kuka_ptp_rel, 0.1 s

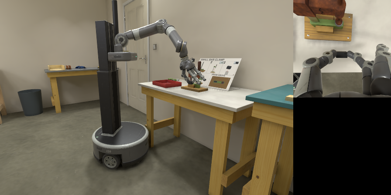R joints -17 69 -56 94 71 74 -53, 692 -145 856, 30 22 -93, 73 -68 7, 29, tips 0 -28 175, 30 108 170, 0 24 177, -30 107 171. Torso joints 808. Base. Camera 646 -1454 1043, -23 94 -25, 97 23 -1

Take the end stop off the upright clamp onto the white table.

PTP_REL {A1 0.89, A2 1.28, A3 0.93, A4 -0.78, A5 1.20, A6 -0.72, A7 -0.55}
GRIP(13.9)
